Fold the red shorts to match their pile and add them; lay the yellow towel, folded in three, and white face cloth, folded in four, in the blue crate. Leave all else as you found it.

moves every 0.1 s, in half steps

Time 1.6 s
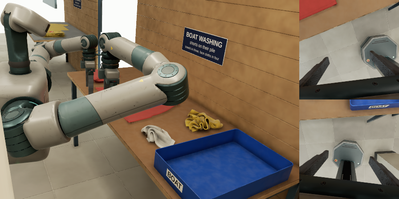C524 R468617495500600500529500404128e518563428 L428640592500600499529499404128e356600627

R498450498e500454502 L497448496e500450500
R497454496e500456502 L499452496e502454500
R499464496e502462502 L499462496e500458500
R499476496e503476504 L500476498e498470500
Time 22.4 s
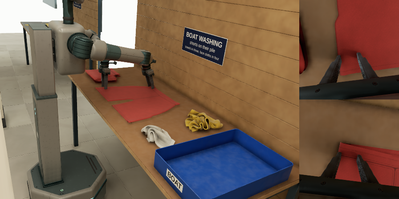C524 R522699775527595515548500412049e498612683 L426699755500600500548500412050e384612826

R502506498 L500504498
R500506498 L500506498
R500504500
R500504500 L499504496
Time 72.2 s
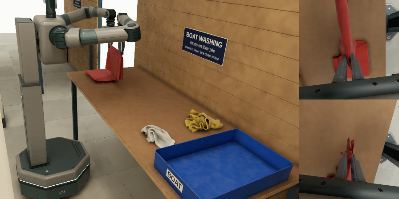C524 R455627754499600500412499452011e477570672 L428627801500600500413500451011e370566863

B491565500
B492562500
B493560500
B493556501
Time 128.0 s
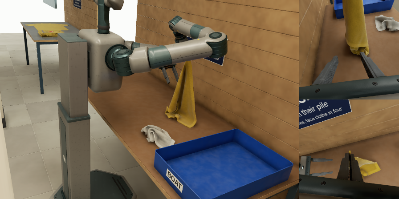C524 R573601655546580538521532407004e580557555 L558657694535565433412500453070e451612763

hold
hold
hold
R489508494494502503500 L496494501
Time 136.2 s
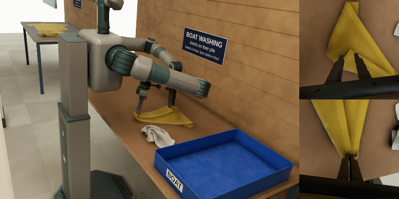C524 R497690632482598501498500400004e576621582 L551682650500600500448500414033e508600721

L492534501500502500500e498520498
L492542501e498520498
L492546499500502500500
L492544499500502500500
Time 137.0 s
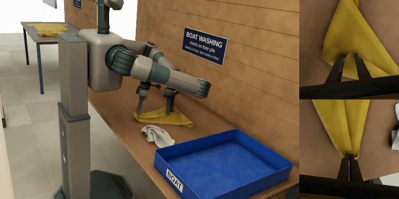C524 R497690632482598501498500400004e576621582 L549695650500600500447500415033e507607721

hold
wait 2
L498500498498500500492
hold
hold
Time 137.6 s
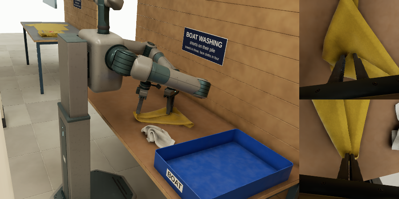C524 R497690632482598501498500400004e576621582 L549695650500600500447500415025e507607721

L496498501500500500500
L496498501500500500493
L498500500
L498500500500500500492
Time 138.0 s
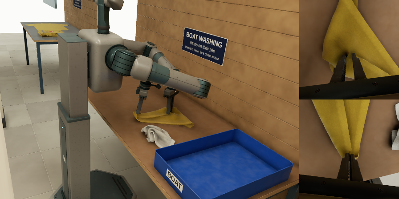C524 R497690632482598501498500400004e576621582 L549695650500600500447500415019e507607721

hold
L498498500500500500496
hold
L498500500500500500495
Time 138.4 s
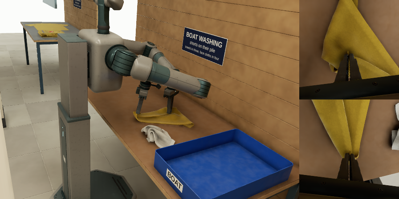C524 R497690632482598501498500400004e576621582 L549695650500600500447500416005e507607721

hold
L498498500
hold
L498498500
L498500500
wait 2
R506486497496500499500 L502484510500494500500
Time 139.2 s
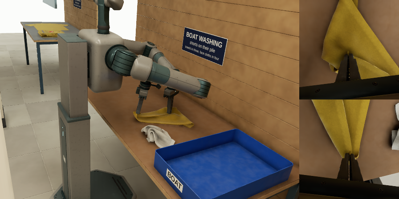C524 R497690632482598501498500400004e576621582 L549695650500600500447500415003e507607721

R515474493491500497500 L504466522500490500500
R525458491487500496500 L507446537500484500500
R530452488485500497500 L504436546500480500500
R532448488489500496500 L503436548500474500500
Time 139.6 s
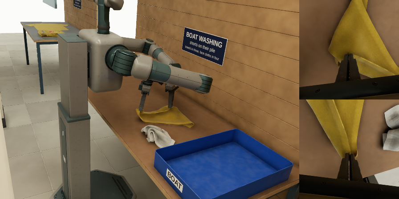C524 R502682631484599494498493400004e578614583 L550685657500600500456500410003e505602725

R532452488493502495500 L500442547500468500500
R530456488499504494500 L498452545500466502500
R531458490501506494500e512456477 L498456545500466502500
R531460490501506494500e512458476 L496460545500466500500
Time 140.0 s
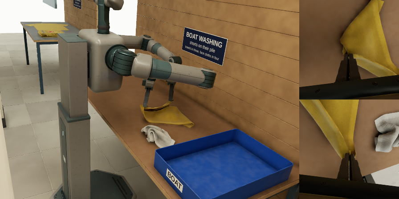C524 R508675629488599493495493400004e580606580 L551677665499600500475500403003e501597732

R529462493499506496500e510460476 L496462543500466500500
R527462493501506496500e510462474 L493464542502466500500
R529464493501506496500 L491464540500466500500
R530464495501506494500 L488464537500466500500e478476524
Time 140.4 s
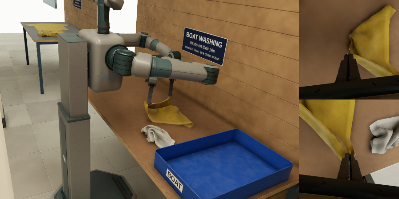C524 R513668627490599495492494401004e582599576 L550671673500600500496500400003e496593737

R532462496501506494500 L488464535500466500500
R532462498501506494500 L486462533502466500500
R532462498503506493500 L483464529502466498500
R534462498503506493500 L483460529501466496500
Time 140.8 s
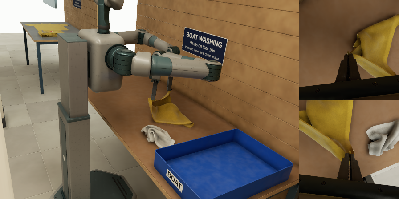C524 R519661627494600496488496401004e583593571 L547664679501600500517500402003e492588742

R534462498504506491500 L481462528501466496500
R536462500504506491500 L481462528499466496500
R538462499504506491500 L478462526499466496500
R539462501504506491500 L480460526501466496500
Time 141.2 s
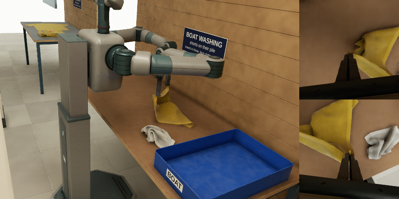C524 R527655627499600499485499401004e584587566 L544657684504600501538499407003e487585746

R539462503504506491500 L480462524501466496500
R539462503504506491500 L480462522501466496500
R540462505504508491500 L479462520501466496500e473474519
R540460505504508491500 L481460520501466496500
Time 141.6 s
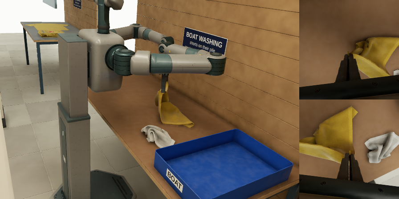C524 R534648628504600502481503402004e584581562 L541651688506600503557499418002e482581750

R540460505504506491500 L481460518501466496500
R540460507505506493500 L482458515501466494500
R540458509504506491500e500470476 L482458513501466494500
R539458511506506491500e498470478 L482458511501468492500
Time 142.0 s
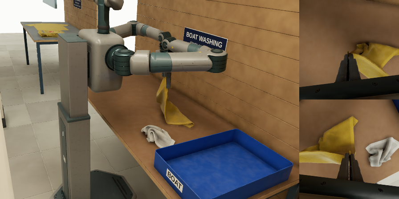C524 R542641629509599504478506403004e584576557 L538644691509599505573497431002e478576752

R539456511506504491500 L481458509501468492500
R537456514506504491500 L479456506500468490500
R539454513506504491500 L476454504500468488500
R539454513506504491500 L476452502500468488500
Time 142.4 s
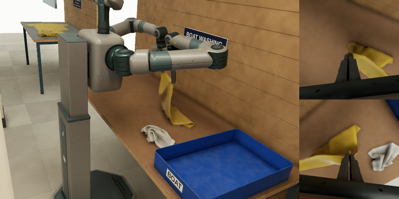C524 R549633632514599508476511404004e583571555 L535636692515599507584491447002e473571754

R539454513506504491500 L474454501500468490500
R537454514506504491500 L475456498500470490500
R533460514504504491500 L477460498500472490500
R527466513505504493500 L483466497501478492500
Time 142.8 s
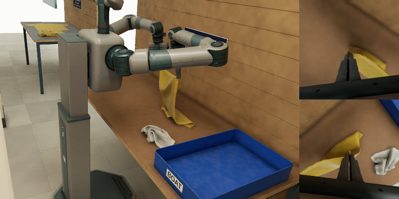C524 R556626634520597510475515405004e582567553 L531628692520597511592485463002e470566755

R518474511 L486474499499484496500
R509484504 L491484497500490498500
R504492501502502498500
hold
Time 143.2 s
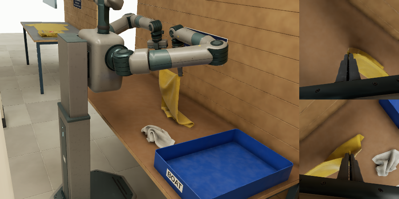C524 R558623636521597511474517405004e582566553 L529626692520597512594484468002e469564755

hold
hold
hold
hold
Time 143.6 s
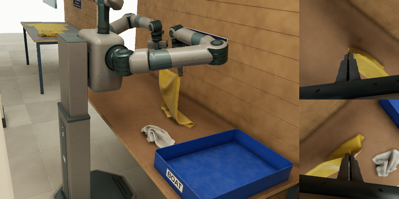C524 R558623636522597511474517405004e582565553 L529626692520597512594484468002e469564755

R496498499
hold
L498498498500500498500
hold
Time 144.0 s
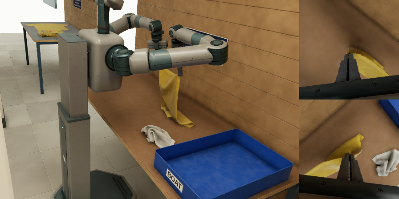C524 R558623636522597511474517405004e582565553 L529626692521597512593484468002e469564755

hold
hold
hold
hold
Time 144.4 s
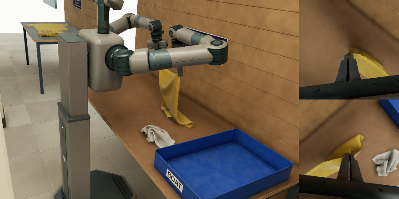C524 R558623636522597511474517405004e582565553 L529626692521597512593484468002e469564755

R500484500502500498500 L498484500502500498500e497484496
R500466500503500495500 L498466498503498495500e495474497
R502444500505500493500 L498442498504498491500
R502430500506500491500 L496428499506498489500
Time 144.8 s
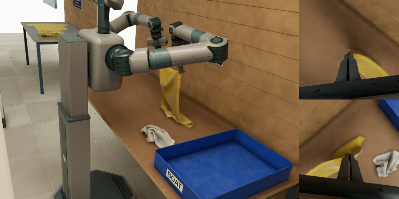C524 R558617636524596513474519405004e581562553 L530619692524596514593481469002e468560755

R502422500508500488500e486452490 L496420499506498487500
R502418502508500486500 L498418498506498487500
R502420502508500486500 L498418498506498489500
R502420502508500486500 L498418500506498489500
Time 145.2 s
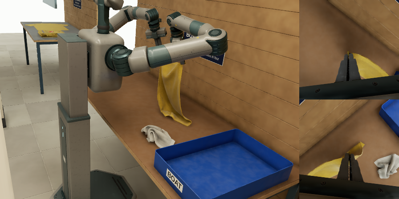C524 R559603636532593517476525406004e579553551 L529605692531593517592475469002e465552753

R504420501508500488500 L498418500508498486500
R504418499508500488500 L498418498508498486500
R502418500508500488500 L498416498508498486500
R500418500508500486500e473442485 L498416498506498487500
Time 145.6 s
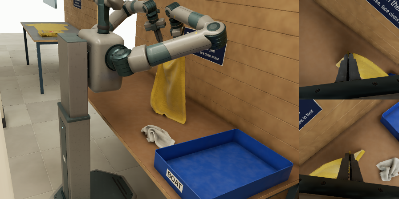C524 R560588636538590522479531408004e576546550 L529590692539590522590469468002e463543751

R500418500508500486500e466432478 L498418498506500487500e479456487
R502416500508500486500e466438480 L498418500508500486500
R500416500508500486500e473454487 L498416500508500486500
R502418500508500486500e478464492 L500416500508500486500
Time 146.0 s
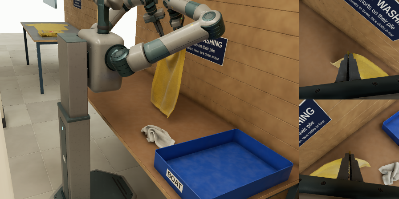C524 R560573636546585525482537409004e570535547 L529575692546585525587463467002e459535748

R502416502510500486500e479466494 L502418500508500486500
R502418500508500486500e471456485 L502418500508500486500e472454483
R500416500508500486500e462448478 L500416500507500484500e462446478
R498416498508500486500e462452480 L500416500507500484500e464452480
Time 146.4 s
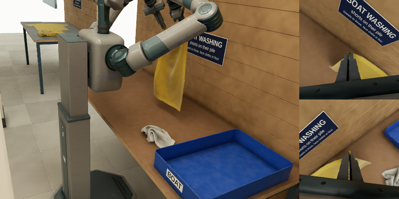C524 R561559637552580529485542411004e564526545 L530561693553580529584458465002e454527745

R498420498508500486500e472464489 L498420500508500486500e474464482
R500430500508500488500e481476493 L500430500506500489500
R502444502506500491500 L502444502504500491500
R500458500505500493500 L502458502503500493500
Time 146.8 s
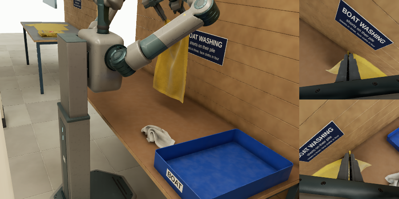C524 R561547637557576532487547412004e559520543 L530549693557576532581454464002e450521742

R498474498 L500474500503500495500
hold
hold
L498498498500500498500
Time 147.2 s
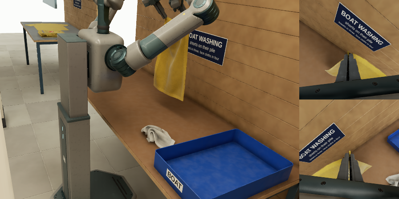C524 R561545637558575532488547413004e558519543 L530547693558574533580453463002e449520741

hold
hold
hold
hold
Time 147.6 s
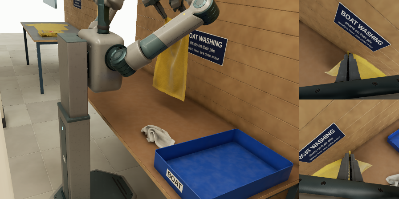C524 R561545637558575532488547413004e558519543 L531547693559574532580453463002e449520741

R498498498
hold
hold
hold
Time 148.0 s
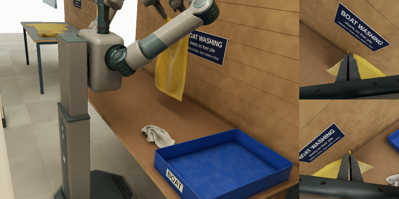C524 R561545637558575532488547413004e558519543 L531547693559574532580453463002e449520741

hold
hold
hold
hold
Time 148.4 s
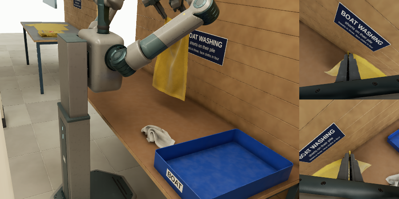C524 R561545637558575532488547413004e558519543 L531547693559574532580453463002e449520741

hold
hold
hold
hold
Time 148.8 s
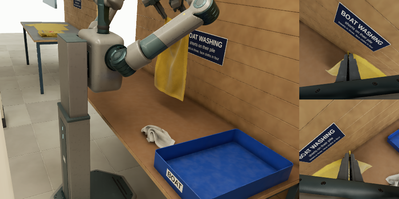C524 R561545637558575532488547413004e558519543 L531547693559574532580453463002e449520741

hold
hold
hold
hold
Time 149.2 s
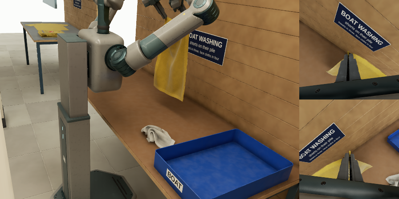C524 R561545637558575532488547413004e558519543 L531547693559574532580453463002e449520741

hold
hold
hold
hold
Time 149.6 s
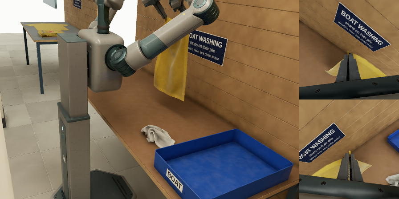C524 R561545637558575532488547413004e558519543 L531547693559574532580453463002e449520741

hold
hold
hold
hold
hold
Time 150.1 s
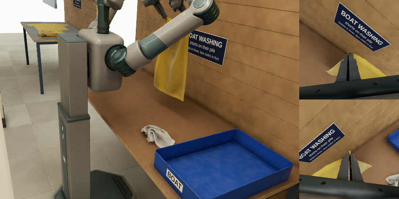C524 R561545637558575532488547413004e558519543 L531547693559574532580453463002e449520741

hold
hold
hold
B499498500
B497492500
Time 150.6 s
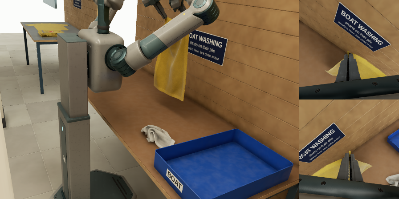C524 R561545637558575532488547413004e558519542 L531547693559574532580453463002e449520741

B495485500
B493479500
B491473500
R501498492502498500500 B489467500
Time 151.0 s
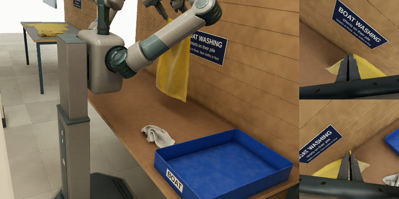C524 R563545628558575532488547413004e560519533 L532547684559574532580453463002e451520732

B487461499
B485456499
B484451500
B482447500
